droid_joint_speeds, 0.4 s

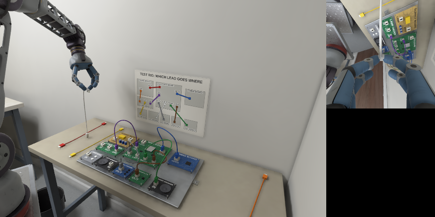R joints -48 18 94 -21 92 48, 655 261 323, 0 -52 -85, 100 4 -2, 6, tips 18 -9 145, 18 13 145, -18 24 147, -18 -25 147. Torso joints 369. Base. Camera 435 -581 531, 57 74 -35, 80 -60 3

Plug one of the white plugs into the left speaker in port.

[0.31, -0.30, 0.77, -0.09, -0.91, -0.76, 1.00, 0.000, 0.000, 0.000, 0.000, 0.000, 0.000, 0.000, 0.000, 0.000, 0.000, 0.000, 0.000, 0.000, 0.000, 0.000, 0.000]
